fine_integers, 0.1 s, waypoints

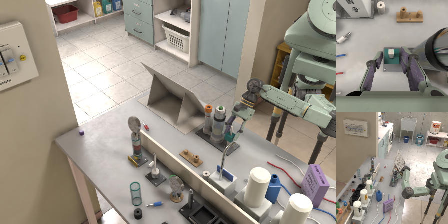R 643 -196 973, 57 -9 -82, -17 -98 -1, 46. Base. Camera 1626 188 1944, -61 -47 -64, -60 80 -1
64305,-19556,97304,29433,-2643,9407,4586,0,0,0

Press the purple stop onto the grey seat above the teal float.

64309,-19563,97312,29397,-2727,9383,4528,23,-13,9
